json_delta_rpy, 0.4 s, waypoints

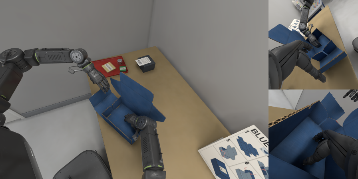R 521 -42 834, 0 2 -100, -9 100 2, 74, tips 12 -4 104, 18 83 105, 3 83 105, -11 83 102, -23 82 89. L 492 200 1002, 7 -7 -100, -14 99 -7, 81, tips 13 18 100, 17 -91 103, 3 -91 104, -11 -90 101, -24 -85 87. Base. Camera 352 -240 1571, 40 42 -81, 75 -66 2

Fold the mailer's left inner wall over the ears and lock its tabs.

{"right": {"position": {"x": 0.0, "y": -0.9, "z": -12.2}, "rotation": {"roll": -0.8, "pitch": 0.6, "yaw": -0.3}, "grip": 0.74, "thumb": {"thumb_x": 1.6, "thumb_y": 6.4, "thumb_z": 1.1}, "middle": {"middle_x": -1.6, "middle_y": 4.4, "middle_z": 2.0}, "ring": {"ring_x": 0.1, "ring_y": -0.8, "ring_z": -0.1}, "little": {"little_x": -0.5, "little_y": 0.9, "little_z": -0.6}}, "left": {"position": {"x": -13.0, "y": 77.5, "z": -70.0}, "rotation": {"roll": -11.1, "pitch": 1.6, "yaw": 0.1}, "grip": 0.85, "thumb": {"thumb_x": 0.0, "thumb_y": -14.0, "thumb_z": 4.1}, "index": {"index_x": -0.1, "index_y": 15.1, "index_z": 1.7}, "middle": {"middle_x": 0.0, "middle_y": 15.0, "middle_z": 0.7}, "ring": {"ring_x": 0.0, "ring_y": 15.1, "ring_z": 0.4}, "little": {"little_x": 0.0, "little_y": 9.1, "little_z": 4.1}}, "base": {"forward": 0.0, "left": -0.1, "turn_left": 0.0}}
